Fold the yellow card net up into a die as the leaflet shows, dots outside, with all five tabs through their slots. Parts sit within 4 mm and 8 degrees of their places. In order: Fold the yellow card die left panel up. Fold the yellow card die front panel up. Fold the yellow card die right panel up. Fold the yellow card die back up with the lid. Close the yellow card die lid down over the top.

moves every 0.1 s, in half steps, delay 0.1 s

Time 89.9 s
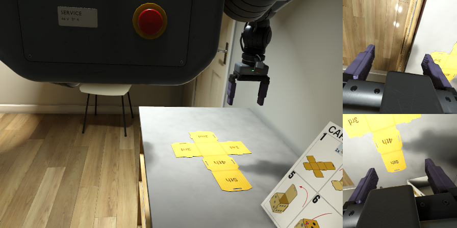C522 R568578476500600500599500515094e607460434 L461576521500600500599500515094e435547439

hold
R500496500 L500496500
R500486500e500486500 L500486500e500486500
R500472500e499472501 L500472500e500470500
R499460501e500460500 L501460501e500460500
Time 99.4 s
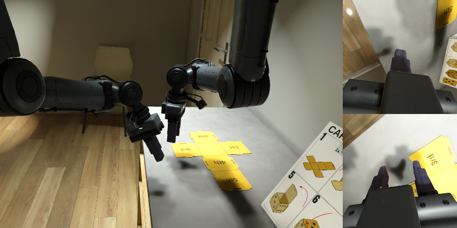C522 R512614476499600496523505597050e545542406 L503612436548587489584451480000e435540371

hold
hold
hold
Le486502508
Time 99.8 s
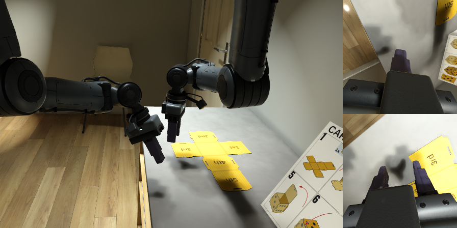C522 R512614476499600496523505597050e545542406 L503613436549587488584450480000e435540372

Le475506518
Le477506516
hold
hold
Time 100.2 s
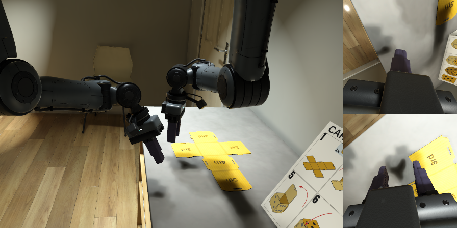C522 R512614476499600496523504597050e545542406 L503613436548587488584450480000e431541375

hold
hold
hold
B503501495
B508503487
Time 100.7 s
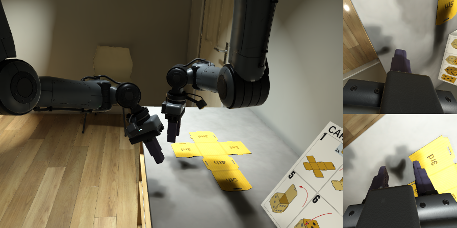C522 R512614476499600496523505597050e545542406 L503613436549587488584450479000e431541376

B514506479
B520508470
B526510462
B531512454
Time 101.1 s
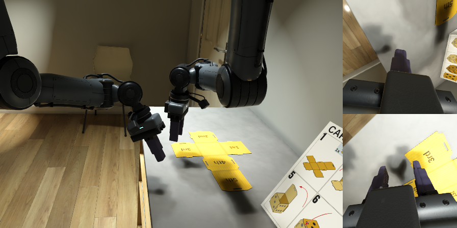C522 R516614480498600496531505595050e543542408 L504613441547587484582450473000e427541388

B536513447
B540514441
B543516436
B547517431
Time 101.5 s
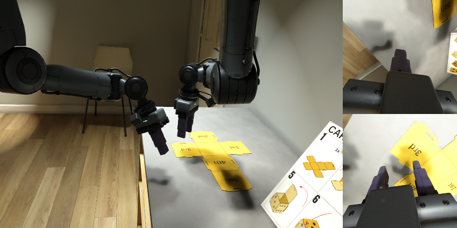C522 R525614488498600496546505588050e539542413 L506613452544587477577450459000e421541414

B550517426
B552517423
B553518422
B553519421
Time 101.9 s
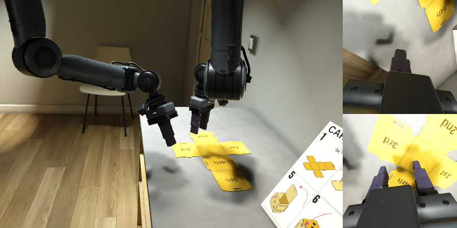C522 R540614496497600497566505575050e536542420 L513613465538587467565450443000e422541448

B553518421
B553518422
B552518423
B550517426
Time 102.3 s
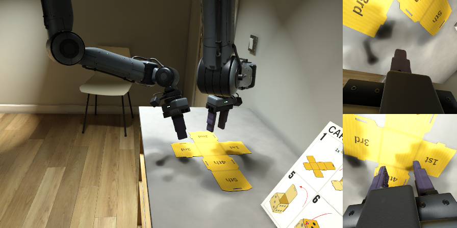C522 R556614501496600498582505557050e534542427 L523613477528587459549450429000e430541483

B547516431
B543515436
B539514441
L499500499 B535513447
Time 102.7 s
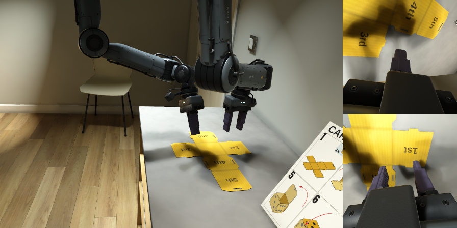C522 R572614501496600499592505538050e534542434 L534613485519587454533450420000e444541509

B531512454
B526510461
B520508470
B514506479
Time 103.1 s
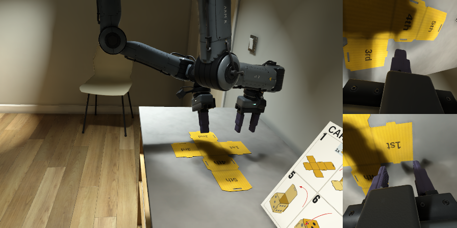C522 R581614500496600499597505526050e535542438 L542613489513587452522450416000e455541524

B508503487
hold
hold
hold
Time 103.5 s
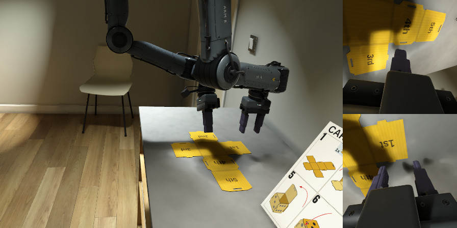C522 R583614499496600499597505522050e535542438 L544613489511587451519450416000e457541526

hold
hold
hold
R499532499 L499532499
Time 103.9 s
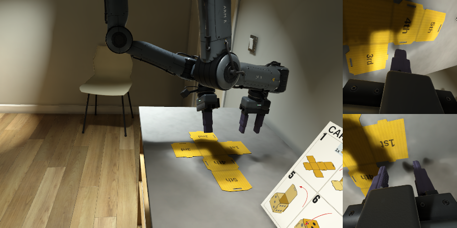C522 R583614499496600499597505523050e535542438 L544613489511587451519450416000e457541526

R499566496500502500500 L499566496
R502576493 L497574497
R500570497 L497566500500502500500
R500552497 L497550500
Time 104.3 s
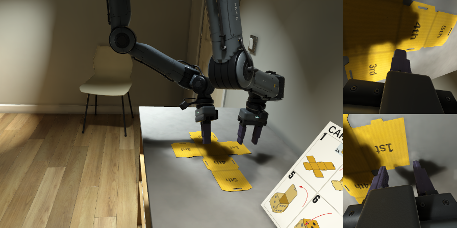C522 R583629498495600499598505522050e545539433 L543628489510587451519450415000e461542531

R502536496 L500532500
R501524499 L500524500
R499514501 L499520501
R500506500 L500512500
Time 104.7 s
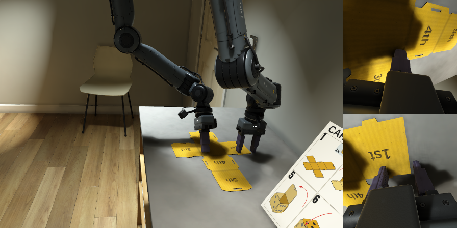C522 R583634498496600499598505522050e547539433 L543633489510586451518450415000e464541532

hold
hold
R490504498
R483502497
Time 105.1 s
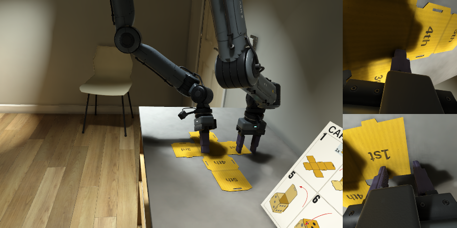C522 R583634498496600499598504521051e547539432 L543634489510586451518450415000e465541532

R483502497
R492500497
R494494497
R493486498
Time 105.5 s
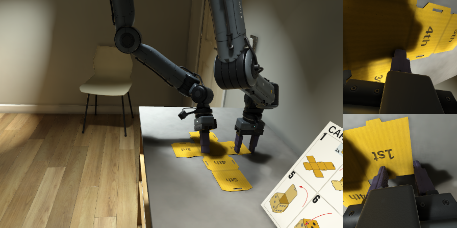C522 R582634498496600499598504521051e546539432 L543634489510586451518450416000e465541532

R492478497
R489472497
R483468497
R482470495
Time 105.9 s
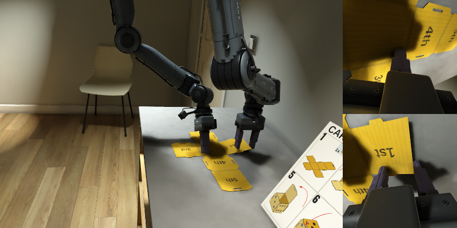C522 R581627497497600499598503521051e542540430 L543634489510586451518450415000e465541532

R493496498
R504526502
R510538502
R510536502
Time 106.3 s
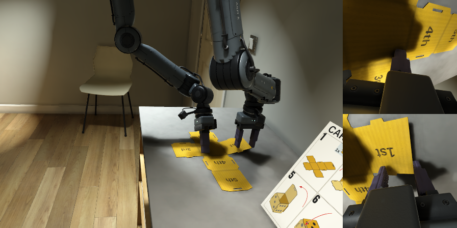C522 R582631498496600499598504522050e545539431 L543634489510586451518450416000e465541532

R507524502
R503510500
R496504498
R492500497
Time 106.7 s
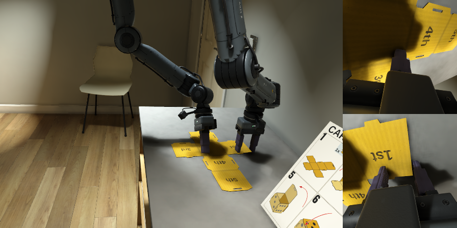C522 R582634498495600499598505522050e546539432 L543634489510586451518450416000e465541532

R492488497
R492476497
R489468497
R485464495
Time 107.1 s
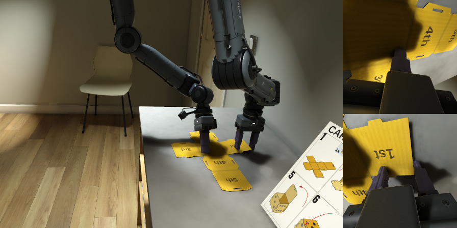C522 R581629498496600499598504521051e544540431 L543634489510586451518450416000e465541532

R479464495
R476464495
R472464493
R469468493
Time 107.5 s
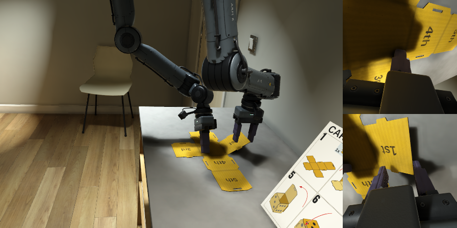C522 R577620497496600499598504521051e536541430 L543634489510586451518450416000e465541532

R469476493500500500500
R475482494500500497491
R478486494500500494500
R479490495500500494476
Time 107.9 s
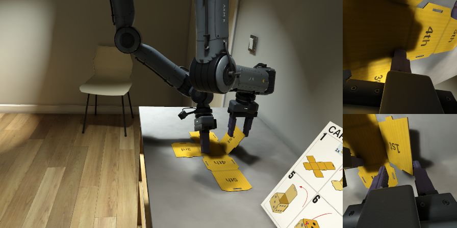C522 R571616495499600500598501521050e531541426 L543634489510586451518450416000e465541532

R478492494
R476494495500500500462
R473498495
R475500494
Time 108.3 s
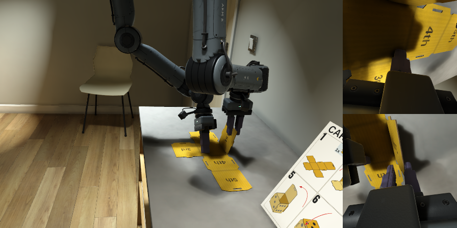C522 R566614494500600500598500521012e528541423 L543634489510586451518450416000e465541532

R482500495
hold
hold
R501500501500500500488
hold
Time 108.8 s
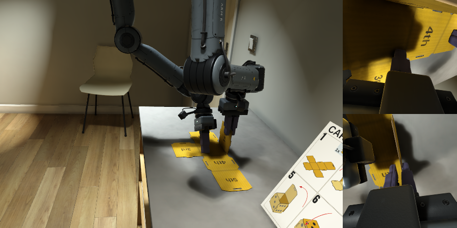C522 R564614494500600500598500521012e527541422 L543634489510586451518450416000e465541532

hold
hold
hold
hold
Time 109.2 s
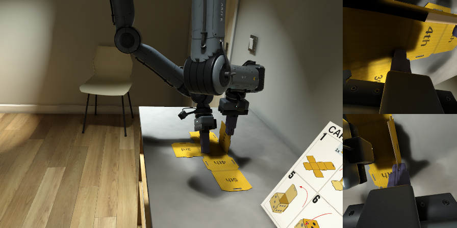C522 R564614494500600500598500521001e527541422 L543634489510586451518450416000e465541532

L499504501
L497494508
L494482520503500500510
L493476545508500500500
L494476569514500503530
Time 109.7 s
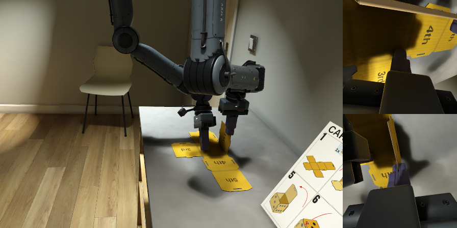C522 R564614494500600500598500521001e527541422 L542630494510588453518452414000e461542534

R500502500 L496480586522500506500
R500504500 L500484591528500507540
R500506500 L501494589532500508540
R500508500 L503502588535500508531
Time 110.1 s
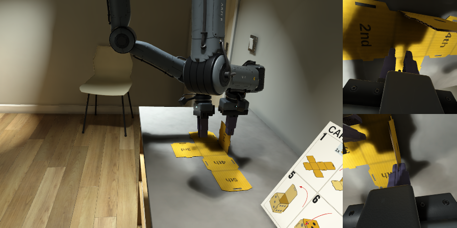C522 R564614494500600500598500521001e527541422 L542627513506596472520472406034e459542541

L503512585532500508500
L502520578527500505500
L501524559520500503500
L500524538514500503500
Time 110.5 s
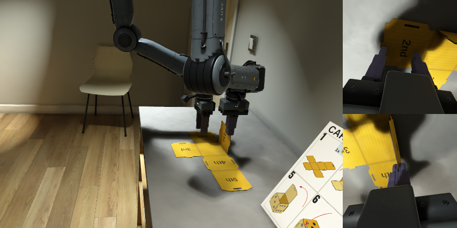C522 R564614494500600500598500521001e527541422 L543631530502600493521492403050e462541550

L499520517
L498514504
L500510500
L500508500
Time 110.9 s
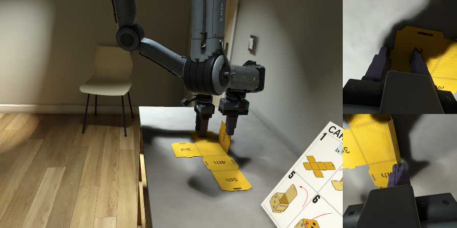C522 R564614494500600500598500521001e527541422 L543634532501600496521496402050e464541552

hold
L499504499
hold
hold
L499504490
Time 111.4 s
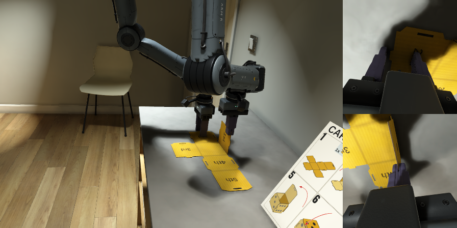C522 R564614494500600500598500521001e527541422 L543635532501600496521496402050e464541552

L499502482
R499508499 L499502482
L497500491
L497494494
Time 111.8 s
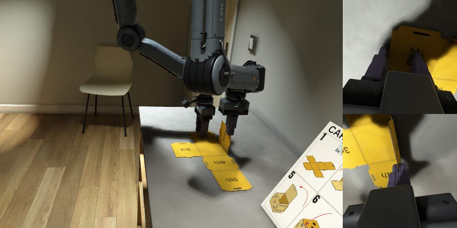C522 R564614494500600500598500522001e527541422 L543635531501600497521496402051e465541551

L499486493
L500476492
L500468489
L502462484
